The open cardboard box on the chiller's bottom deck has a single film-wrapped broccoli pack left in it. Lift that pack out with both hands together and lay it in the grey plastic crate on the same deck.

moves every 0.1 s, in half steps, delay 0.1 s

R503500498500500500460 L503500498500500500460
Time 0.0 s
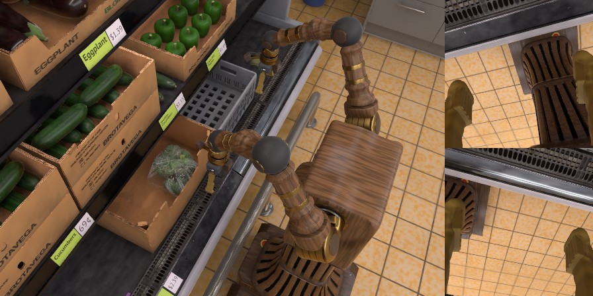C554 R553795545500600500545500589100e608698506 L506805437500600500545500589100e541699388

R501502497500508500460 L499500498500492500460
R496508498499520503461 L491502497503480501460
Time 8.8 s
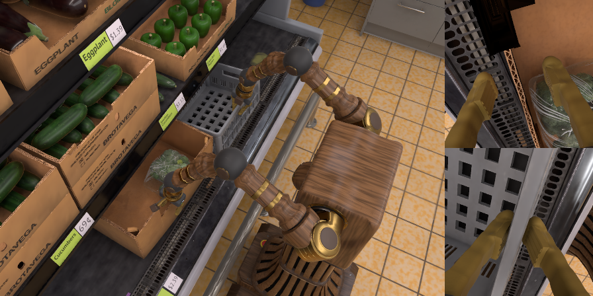C554 R528830538488599507588514454010e572718494 L463848429488599507414486549048e518733404

hold
L503502498
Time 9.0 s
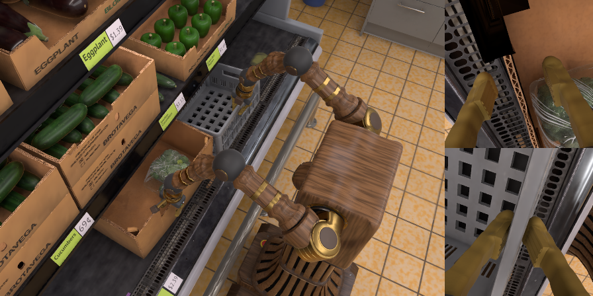C554 R528830538488599507588514454010e572718494 L463850429488599507414486549048e517735404

hold
hold
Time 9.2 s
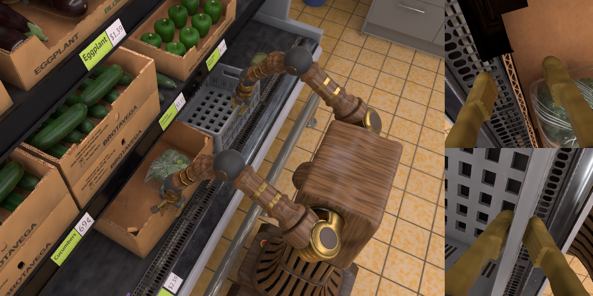C554 R528830538488599507588514454010e572718494 L463851429488599507414486549048e517736404

L503498498500500500460
L503498498500500500460
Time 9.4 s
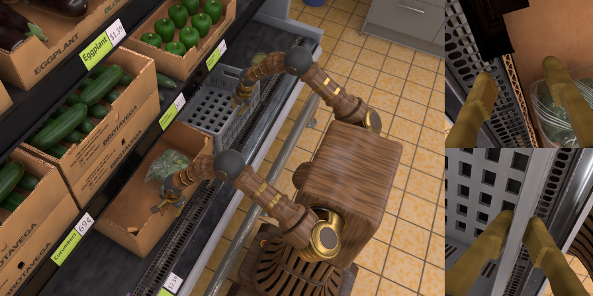C554 R528830538488599507588514454010e572718494 L463851429488599507414486549048e517736404

L503496498500500500460
L503496498500500500471
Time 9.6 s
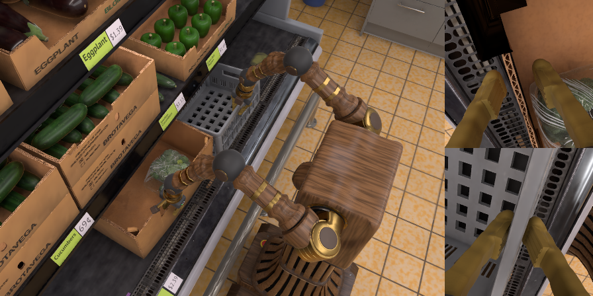C554 R528830538488599507588514454010e572718494 L463851429488599507414486549019e517736404

hold
hold
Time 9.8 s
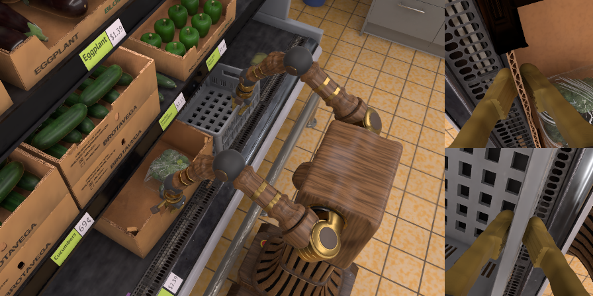C554 R528830538488599507588514454010e572718494 L463851429488599507414486550004e517736404

L502490499
L500482500
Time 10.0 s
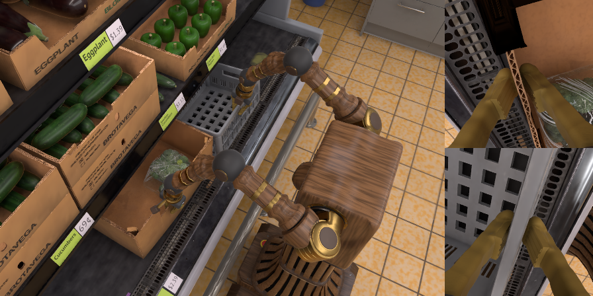C554 R528830538488599507588514454010e572718494 L463851429488599507414487550004e517736404

L498470501
L497452502
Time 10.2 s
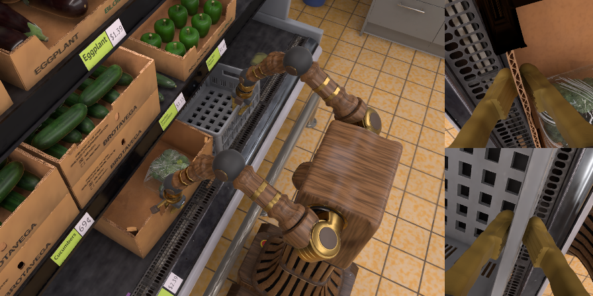C554 R528830538488599507588514454010e573718494 L463850429489599507414487550004e517736404

L497446502
L498446501
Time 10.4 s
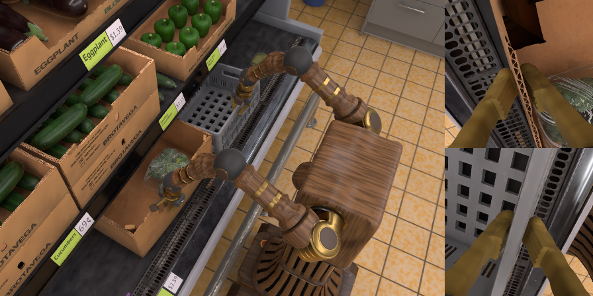C554 R528830538488599507588514454010e572718494 L463847430489599507414487550004e518734404

L501460497
L502474496
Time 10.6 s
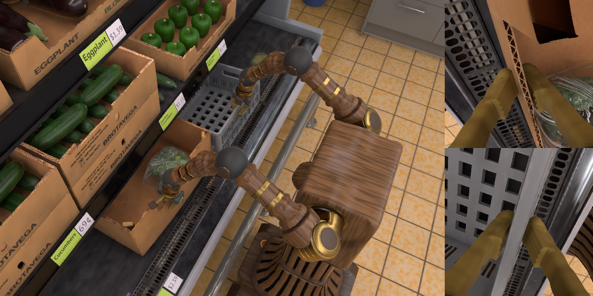C554 R528830538488599507588514454010e572718494 L462843430489599507414487550004e519732404

hold
hold
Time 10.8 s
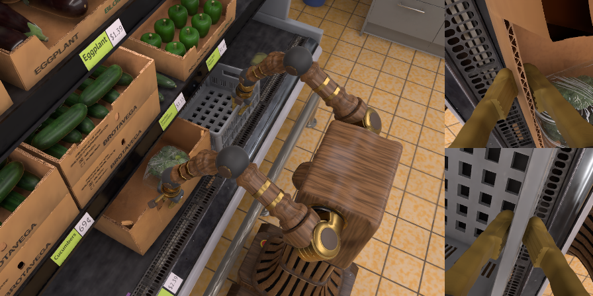C554 R528830538488599507588514454010e572718494 L462842430489599507414487550004e520731403

L505490497
hold
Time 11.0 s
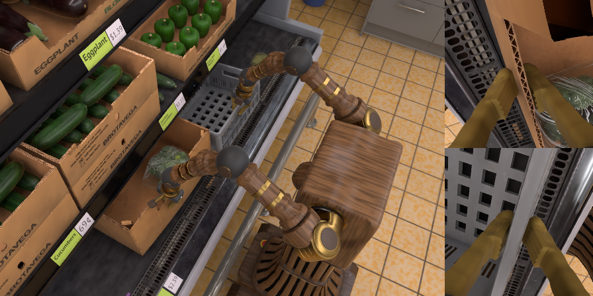C554 R528830538488599507588514454010e572718494 L462842430489599507414487550004e520730403

R504494495 L507492496
R506494484 L514492481501498502500
